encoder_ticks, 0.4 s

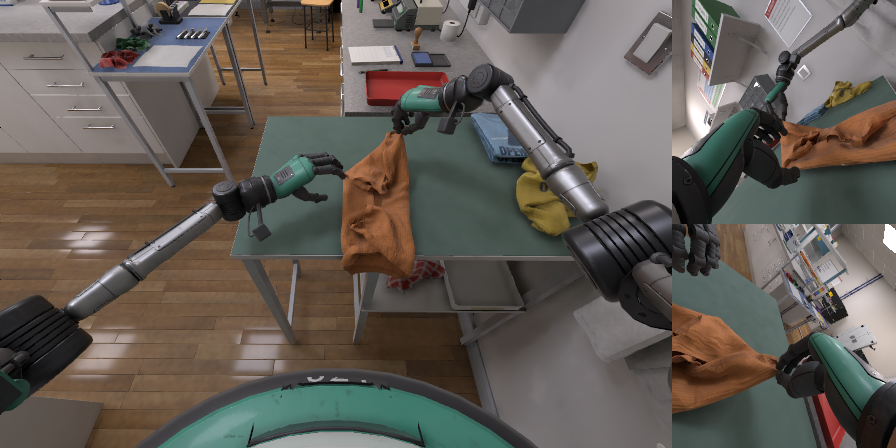R joints 54 27 -36 62 70 -55 -50, 673 -171 1012, 31 4 -95, 55 81 21, 0, tips 16 44 122, 21 58 125, 5 60 124, -12 54 122, -28 56 109. L joints 30 34 -47 83 140 -30 -99, 526 11 967, 35 -68 -64, -30 57 -77, 54, tips 15 -12 124, 21 -81 125, 4 -81 125, -13 -82 122, -27 -84 110. Torso joints 365. Base. Head 0 52. Camera 86 0 1415, 59 0 -80, 0 -100 0
2663,2352,1634,2754,2841,1427,1479,0,16,44,122,21,58,125,5,60,124,-12,54,122,-28,56,109,2387,2431,1515,2988,3639,1702,920,54,15,-12,124,21,-81,125,4,-81,125,-13,-82,122,-27,-84,110,365,0,0,2048,2048,2640

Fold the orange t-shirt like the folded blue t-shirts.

2712,2286,1634,2588,2866,1432,1391,0,18,58,116,20,48,121,5,55,122,-12,55,121,-28,56,109,2387,2431,1515,2988,3639,1702,920,54,15,-12,124,21,-81,125,4,-81,125,-13,-81,122,-27,-84,110,365,0,0,2048,2048,2640
